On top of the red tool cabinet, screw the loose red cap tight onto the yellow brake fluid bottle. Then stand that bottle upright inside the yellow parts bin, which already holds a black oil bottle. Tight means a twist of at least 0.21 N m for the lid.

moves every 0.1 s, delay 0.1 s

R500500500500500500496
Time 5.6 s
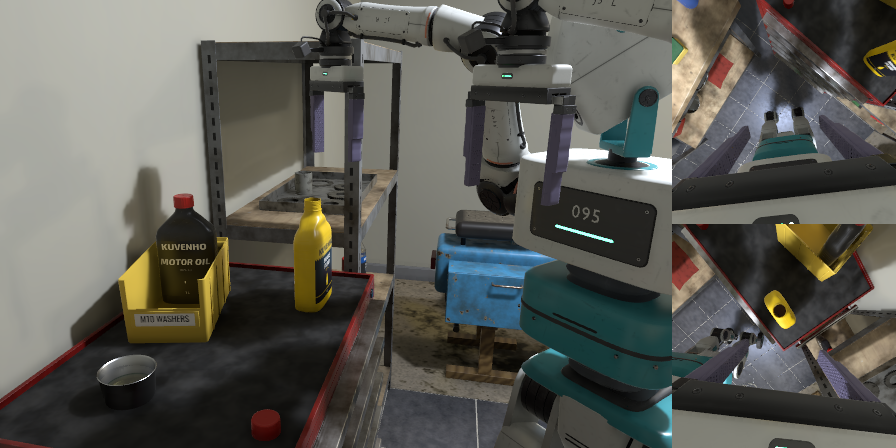C515 R504536515500600500446500584128e570483482 L567536432500600500447500584128e619489382

R498503492499497500500
R495508481497492499487
R492513468495487498500
R489517456493482498492
R487521449492480499500e494504496
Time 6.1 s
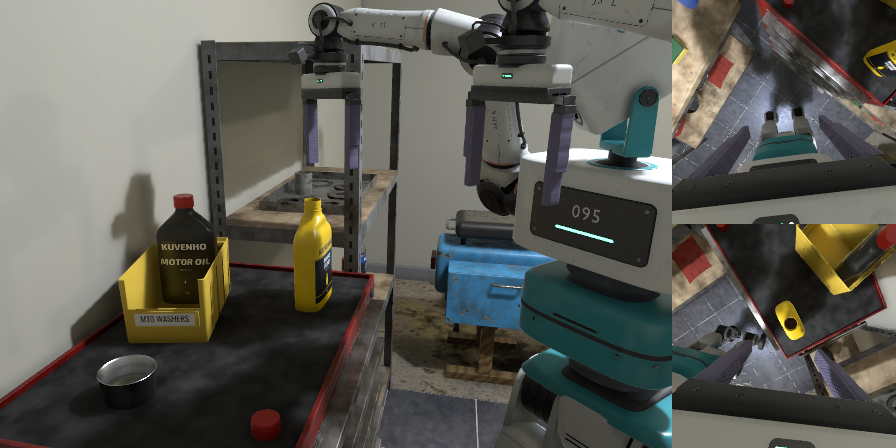C515 R502541505502600494434506575107e569484480 L567536432500600500447500584128e619489382

R487523447492479499491e493504497
R487523447491479500500
R486524447490480501492
R487525447490481501500
R487525447490481501491
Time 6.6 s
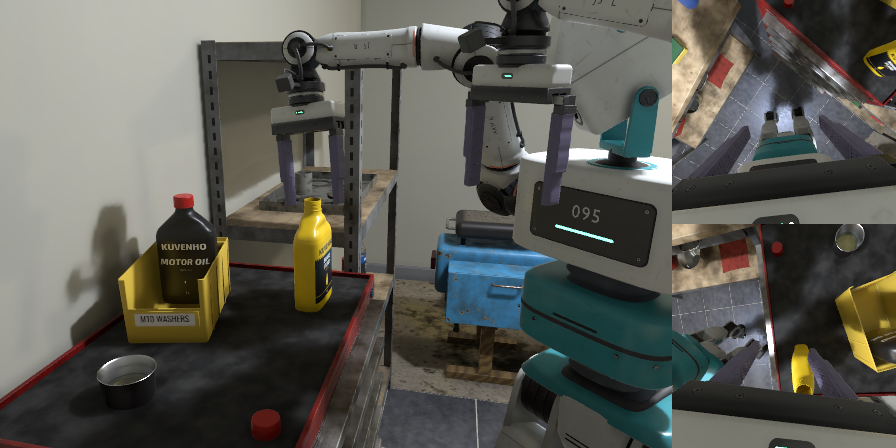C515 R494554475508598481411516542090e564488477 L567536432500600500447500584128e619489382

R487525448490482502500
R487526448490482503491e483517489
R487527448491482504500e482524482
R487527448491483504493e482527481
R487527449491483504500e482529482
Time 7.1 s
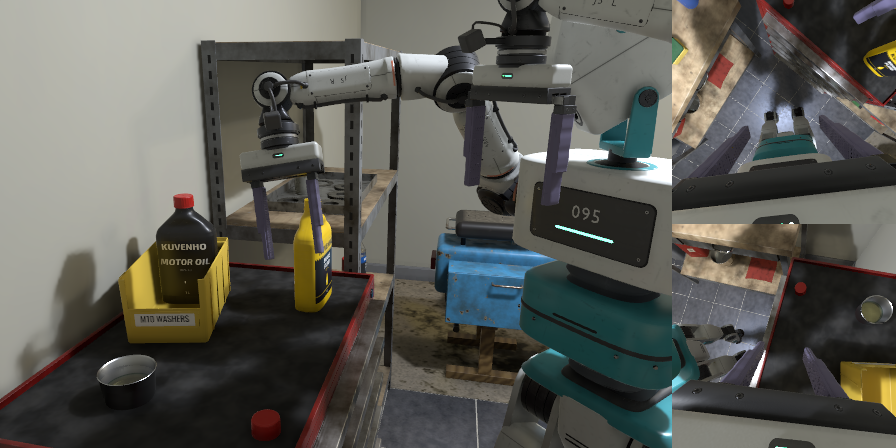C515 R487568446514594468402516505065e554497471 L567536432500600500446500584128e619489382

R487528449491483505500e481531484
R487528449491484505500e482536484
R487529450491485506500e482537487
R489530452492486506500e483537490
R491529457494488505500e484540492
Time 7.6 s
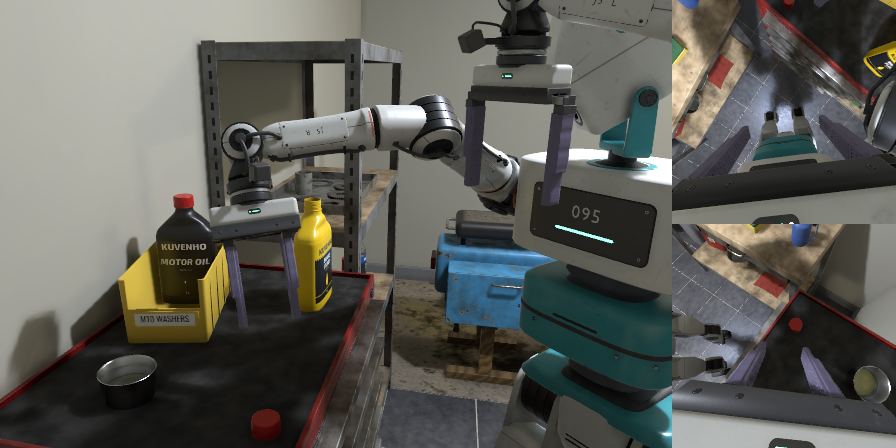C515 R481584418518589459404507472065e543516462 L567536432500600500446500584128e619489382

R495526467495492504500e489532493
R498522479497496503500
R500513489
R500506495499500501500
hold
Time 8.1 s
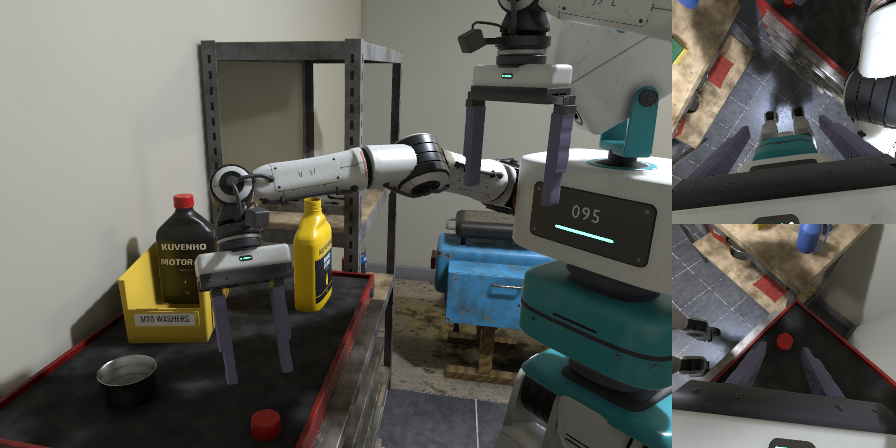C515 R480595405518588456408500462065e538531459 L567536432500600500446500584128e619489382

hold
hold
R500502499500500500495
R501509495
R503518491500500500489
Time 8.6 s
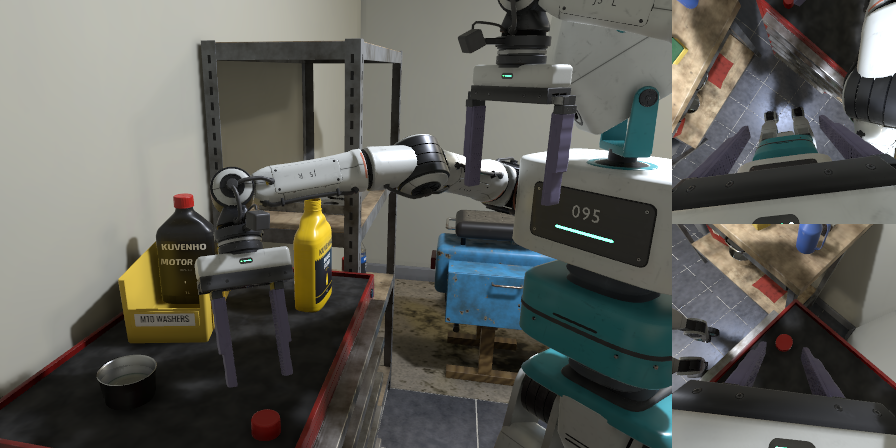C515 R479596405518588455408500462065e538531459 L567536432500600500446500584128e619489382

R504523488
R504524487500500500496
R504520489
R503515493
R501508496
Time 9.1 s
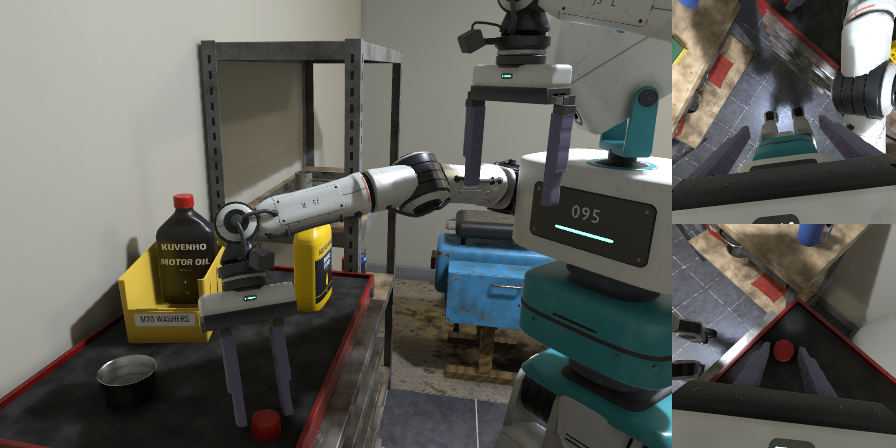C515 R482607399518588456408500462052e538538457 L567536432500600500447500584128e619489382

hold
hold
R500499501500500500460
R500499501500500500460
R500500500500500500460
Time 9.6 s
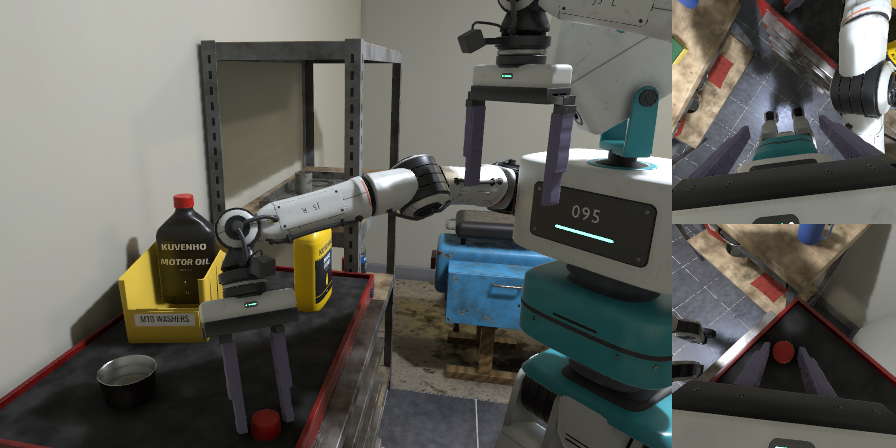C515 R482609398518588456408500462052e538539457 L567536432500600500447500584128e619489382

hold
hold
R500500500500500500461
hold
hold
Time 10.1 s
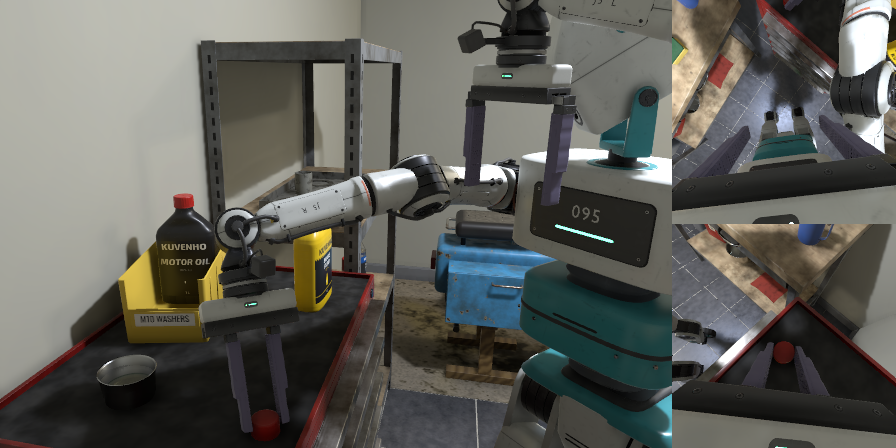C515 R482609398518588456408500462039e538539457 L567536432500600500447500584128e619489382

hold
hold
hold
hold
Re498496503
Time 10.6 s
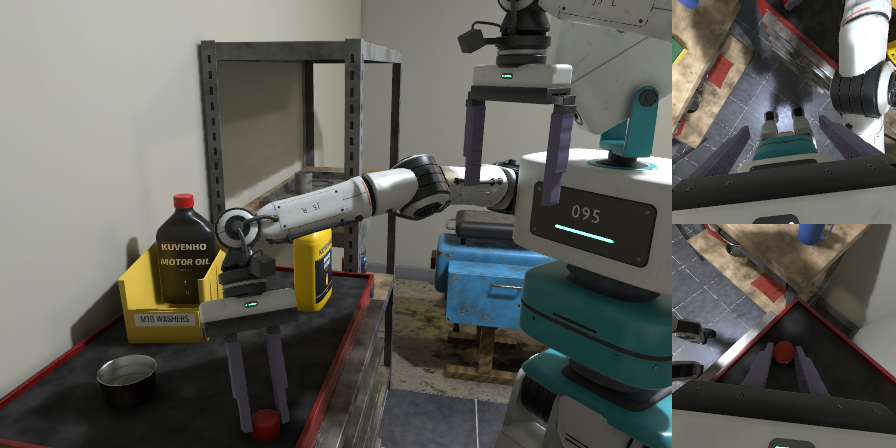C515 R482609398518588456408500462039e538539457 L567536432500600500447500584128e619489382

hold
R500497501e498493503
R500486502
R500473505
R502463515
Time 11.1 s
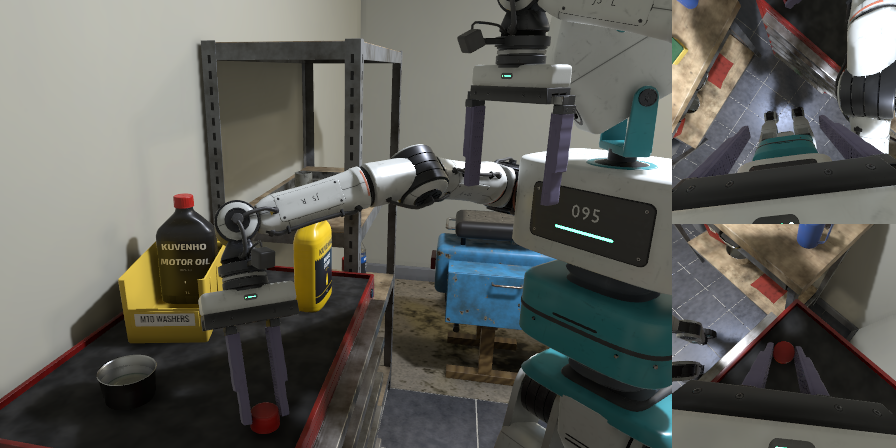C515 R482605399518588455408500462039e538535458 L567536432500600500447500584128e619489382

R503458526
R504459538501501500500e513458509
R505464545e513458514
R506468549e513467511
R506471551500501499500
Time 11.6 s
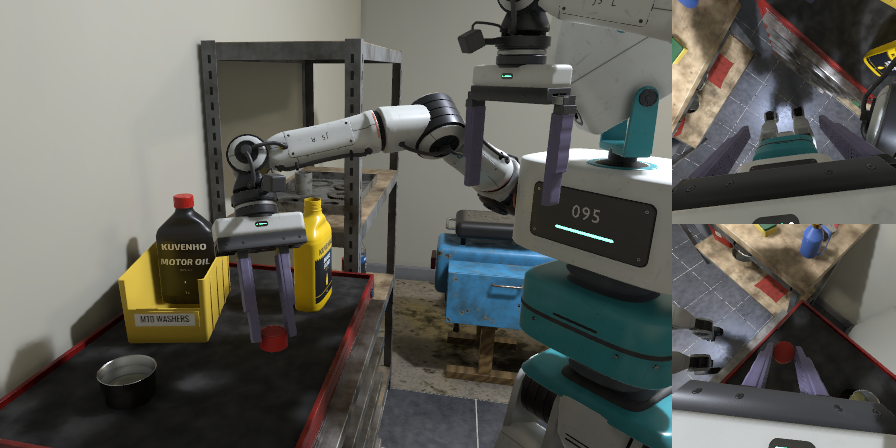C515 R484583417517588455407499463039e545515462 L567536432500600500446500584128e619489382

R506472551
R505473552501501499500
R505473552
R505474552
R505474553501501500500
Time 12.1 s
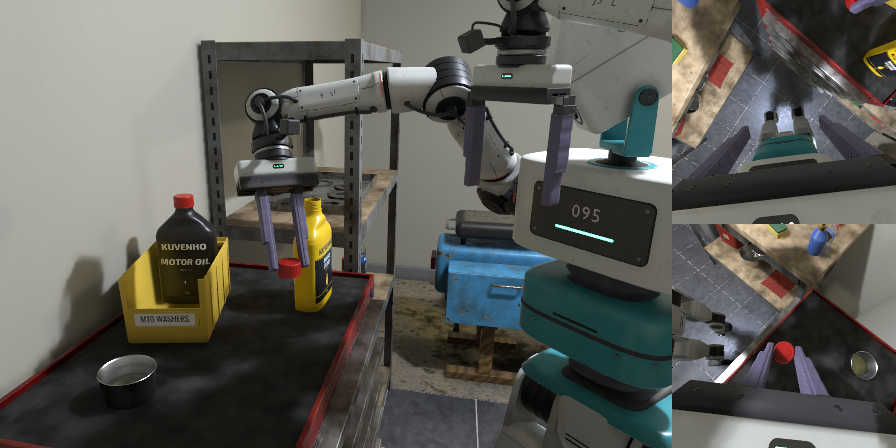C515 R487568445516588455406499465039e550501469 L567536432500600500447500584128e619489382

R505475553
R505476553e500484527
R505477554500500499500
R506478555e499486531
R506480553e499487532
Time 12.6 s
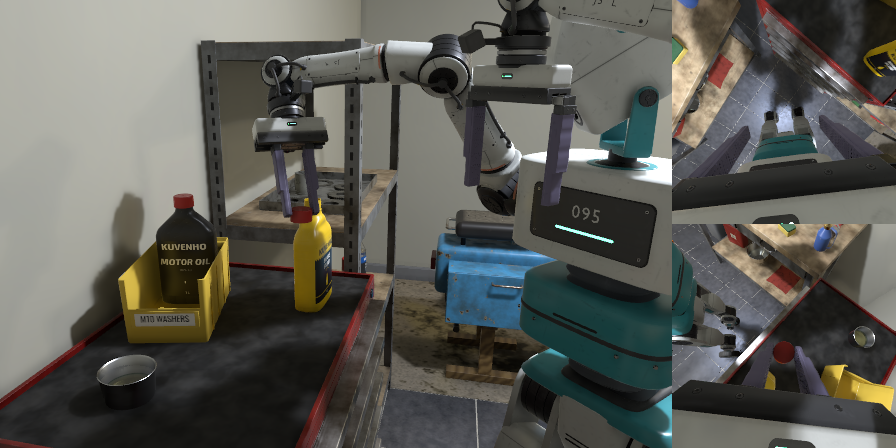C515 R490554475516587454406500466039e551492482 L567536432500600500446500584128e619489382

R506482551e499490530
R505485547e498494526
R504490534e498497520
R503494522
R501497511
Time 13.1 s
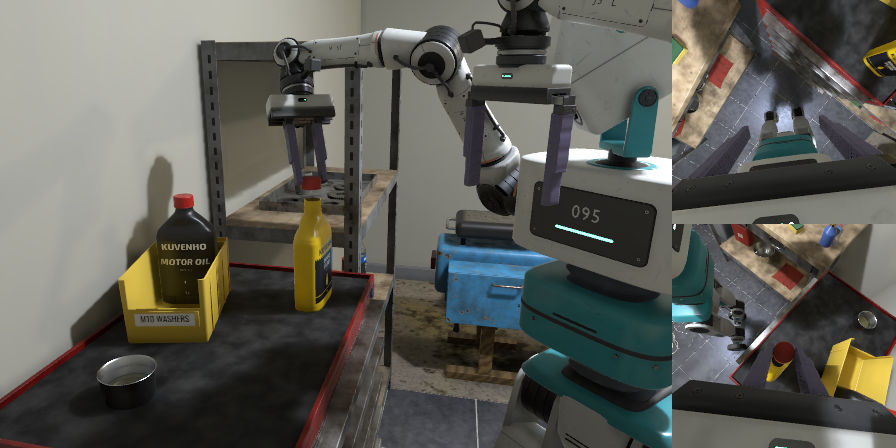C515 R493546499516587454406500466039e551487498 L567536432500600500446500584128e619489382

R500499504
R500500501
hold
R500500500
hold
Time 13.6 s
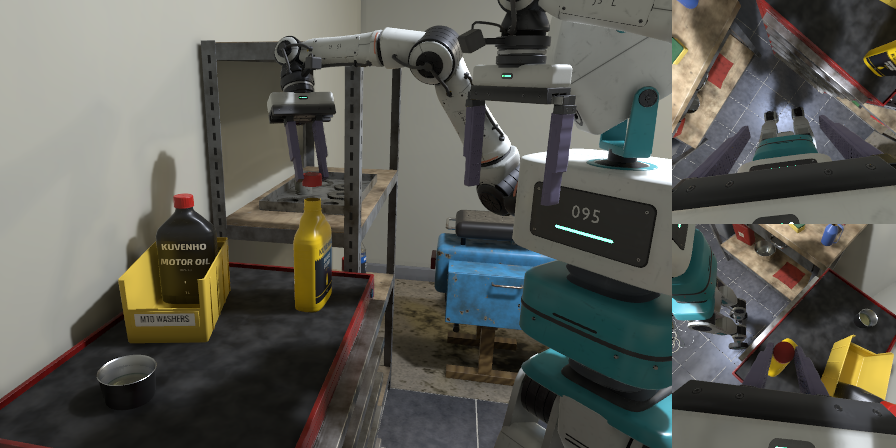C515 R493546501516588455406500466039e550487500 L567536432500600500447500584128e619489382

hold
R500508500
R501515500
R500515500
R500512500
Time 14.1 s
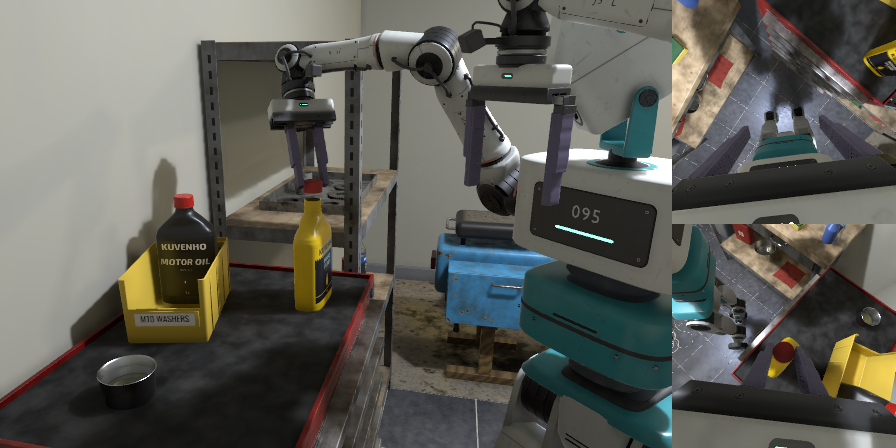C515 R493550501516588454406500466039e550488499 L567536432500600500447500584128e619489382

R500510500
R500509500
hold
R500502500
hold
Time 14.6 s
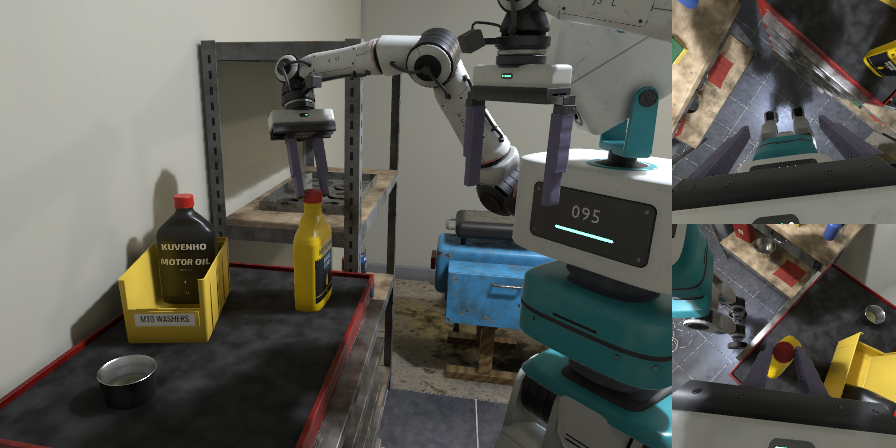C515 R493554501516588455406500466039e549488498 L567536432500600500447500584128e619489382

hold
R500503500
R500507500
R500508500
R500507500
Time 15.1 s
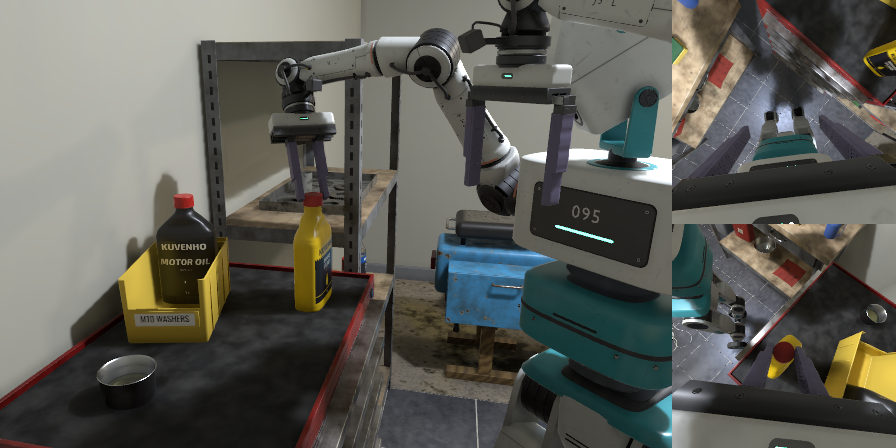C515 R493556501516588455406500466039e549489497 L567536432500600500447500584128e619489382

R500505500
hold
hold
hold
R500503500500500500517
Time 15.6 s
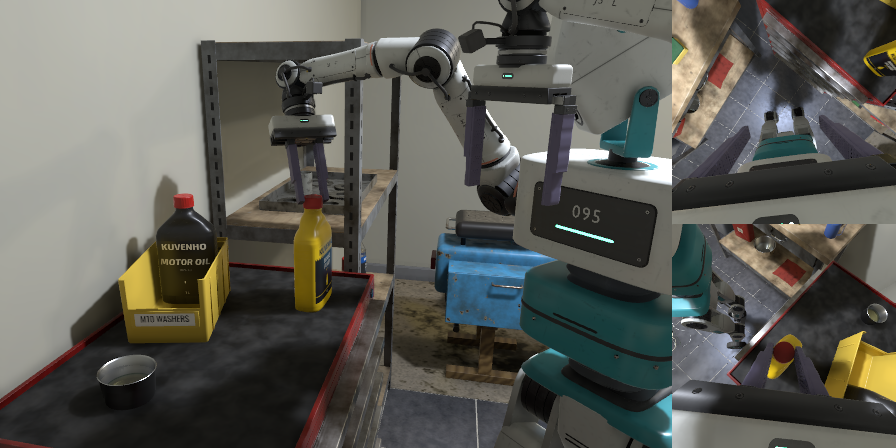C515 R493557501516588455406500466039e548489497 L567536432500600500447500584128e619489382

hold
hold
hold
hold
hold
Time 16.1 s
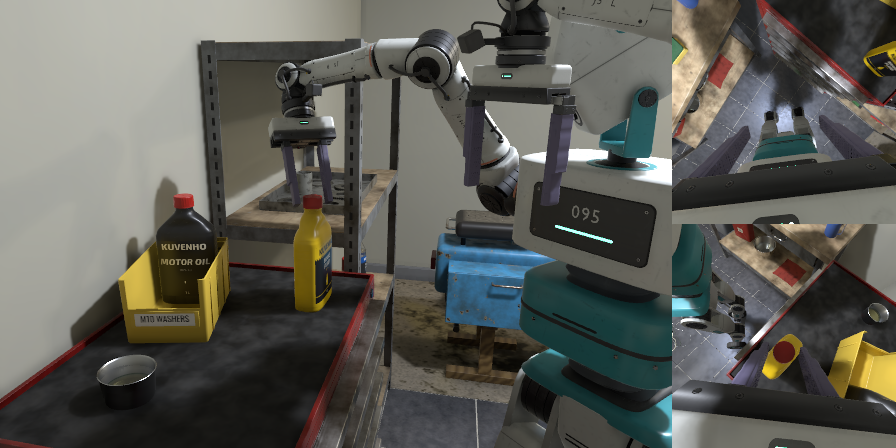C515 R493558501516588455406500466056e548489497 L567536432500600500446500584128e619489382

R500499500501495500500
R500497500502487500500
R500497501503478502500e494503504
R501498501505470504500
R501499501508466507500
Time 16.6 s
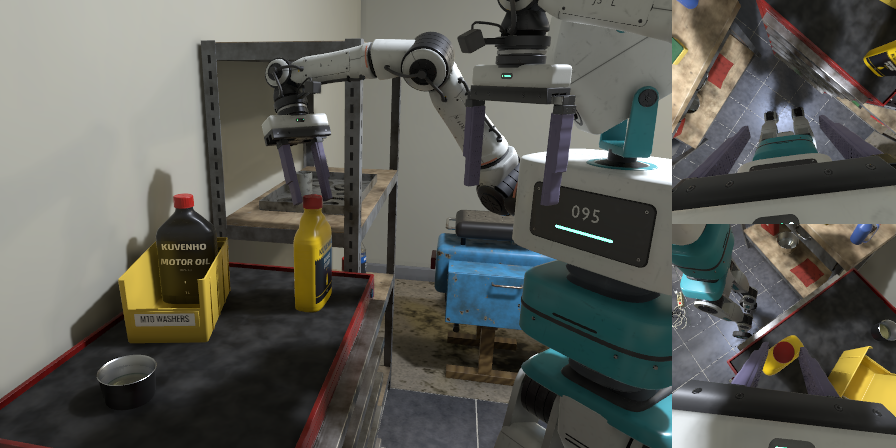C515 R493557501525590463418499443056e547490498 L567536432500600500447500585128e619489382

R500500501509465510500
R499500501509464513500
R499500501508464515500
R499500501505463515500e528494471
R499500501503462515500
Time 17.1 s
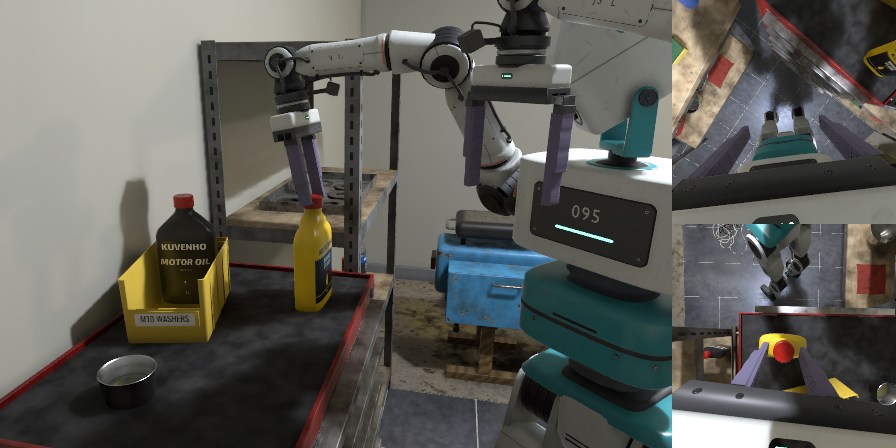C515 R493557502517598494473499404056e553488488 L567536432500600500446500584128e619489382

R499500500501462513500e528492487
R500500500499460509500e520495493
R499500500499459505500e511498496
R499500500499459502500e505498500
R500501500500459500500e501499500
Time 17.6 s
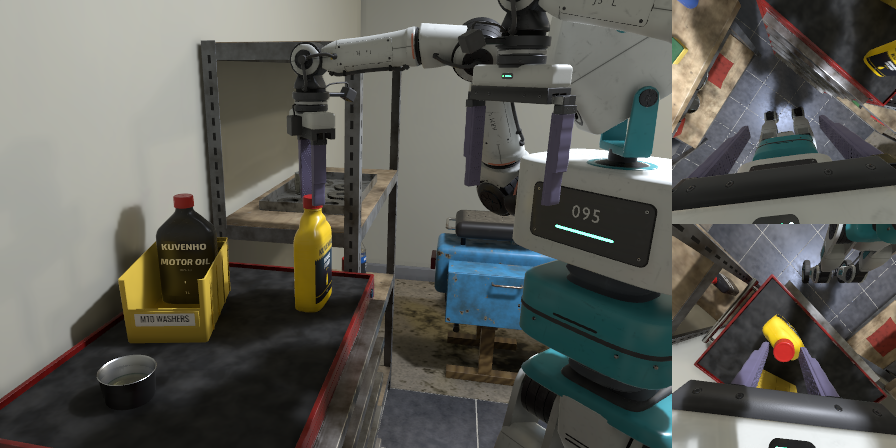C515 R493557502500600500547500412056e565486481 L567536432500600500446500584128e619489382

R500501500500459500500e500500500
R500501500500458500500e500500501
R500501500500458500500e500500500
R500501500500459500500e500500500
R500502500500459500500e500500501
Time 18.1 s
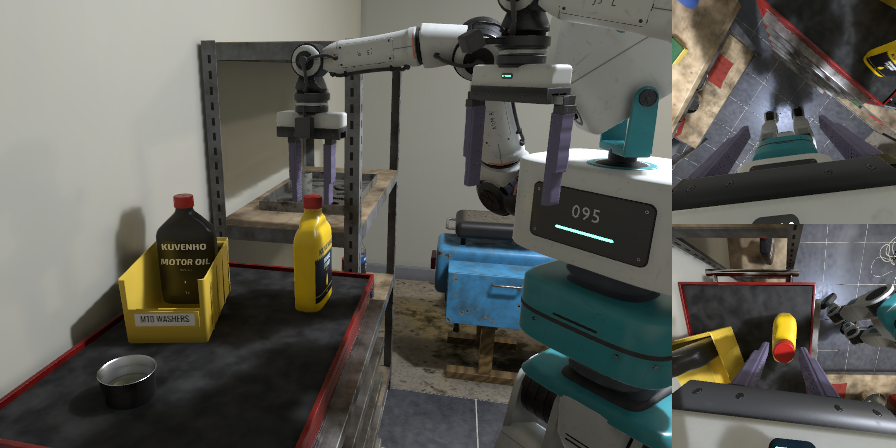C515 R493557502500600500596500472056e565485481 L567536432500600500447500584128e619489382

R500502500500459500500e499501500
R500502500500461500500e499500500
R500502500500467500500e499501498
R500501500500475500500
R500500500501484499460
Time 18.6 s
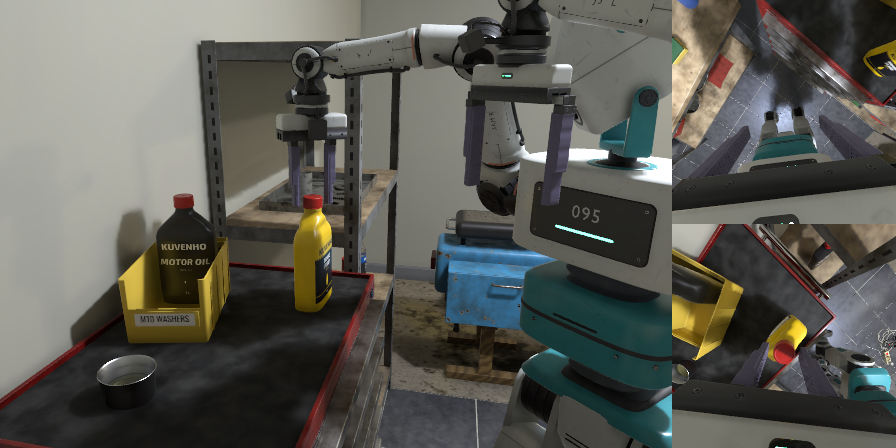C515 R493558502500600500591501541056e565485481 L567536432500600500447500584128e619489382

R500500500500494500460
R500500500500499500460
hold
R500500500
hold
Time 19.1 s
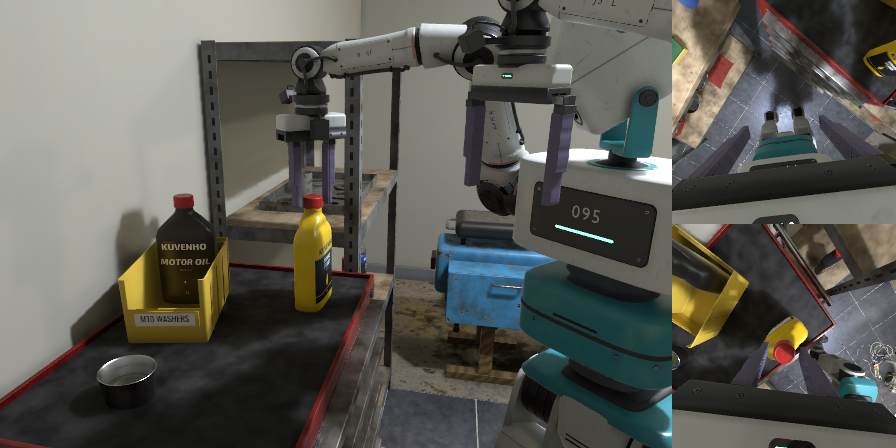C515 R493558502500600500587500550056e565485482 L567536432500600500447500584128e619489382

hold
hold
R500500500500500500460
hold
hold
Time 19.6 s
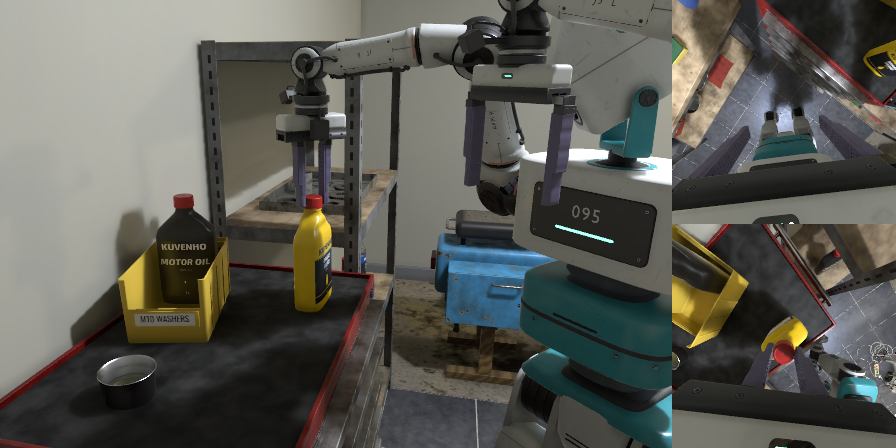C515 R493558502500600500587500550039e565485482 L567536432500600500447500584128e619489382

hold
R500502500500522500500
R500503500500544500500
R500503499500551500500
R500503500500551500500
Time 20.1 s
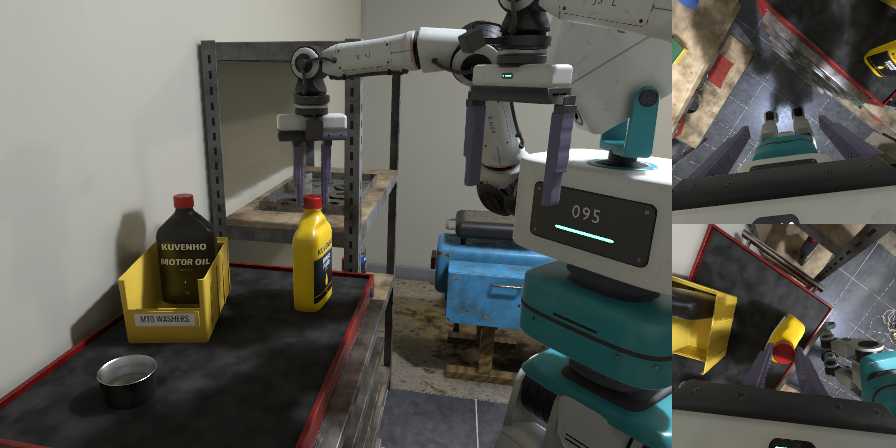C515 R493558502500600500600500510039e564487478 L567536432500600500446500584128e619489382

R500503500500551500500
R500503500500552500500e494512486
R500503500500552500500e497506493
R500503500500552500500e500501499
R500503500500552500500e501499501
